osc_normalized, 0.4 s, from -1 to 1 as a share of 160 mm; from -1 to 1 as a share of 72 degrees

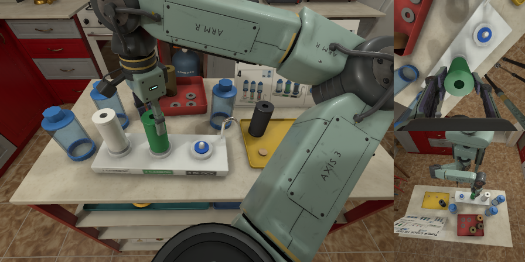R 520 190 157, 0 0 -100, -65 -76 0, 52. Base. Head 13 48. Camera 233 17 473, 65 15 -74, 22 -98 0

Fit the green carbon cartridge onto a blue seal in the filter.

[0.001, 0.001, -0.002, 0.000, 0.000, 0.000, -0.14, 0.000, 0.000, 0.000, 0.000, 0.000]
